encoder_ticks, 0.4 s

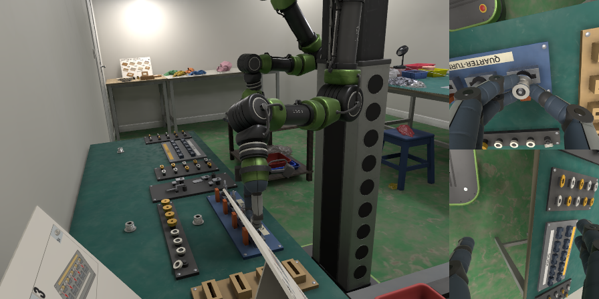R joints -8 -46 143 0 -109 0, 225 -200 122, 47 6 -88, 87 12 47, 126, tips 0 -75 146, 12 74 147, -12 74 147. L joints 20 -3 104 -28 -79 -127, 441 394 60, -2 -8 -100, 30 95 -8, 10, tips 0 13 145, 12 -14 146, -12 -14 146. Torso joints 702. Base. Camera 706 1006 450, -30 -90 -31, -94 33 -6
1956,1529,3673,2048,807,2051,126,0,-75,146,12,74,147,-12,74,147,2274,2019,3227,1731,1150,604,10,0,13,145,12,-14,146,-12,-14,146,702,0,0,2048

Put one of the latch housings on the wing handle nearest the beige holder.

1956,1529,3673,2048,807,2051,126,0,-75,146,12,74,147,-12,74,147,2274,2013,3210,1728,1176,617,0,0,4,142,12,-6,143,-12,-7,143,702,0,0,2048
